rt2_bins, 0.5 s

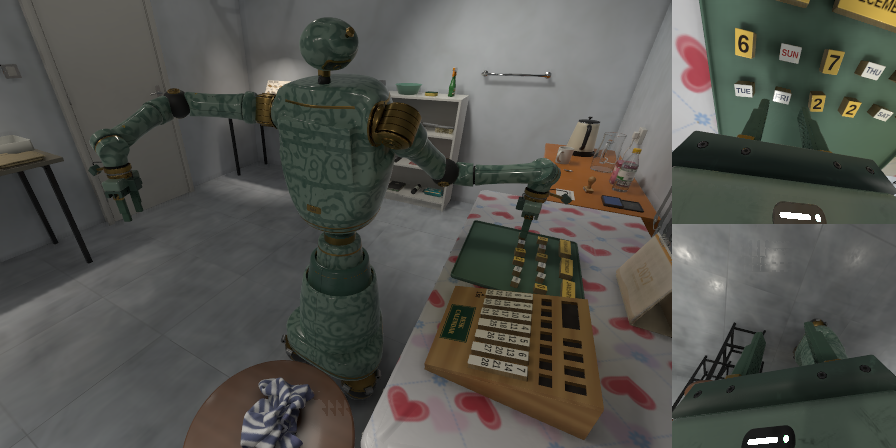R 531 -413 925, 0 0 -100, -81 -58 0, 55. L -244 595 818, 0 0 -100, 100 4 0, 41. Base. Camera 899 615 1369, -72 -50 -48, -57 82 -1

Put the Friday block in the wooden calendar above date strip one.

0 128 128 128 128 128 128 126 125 129 119 127 128 128 153 128 128 128
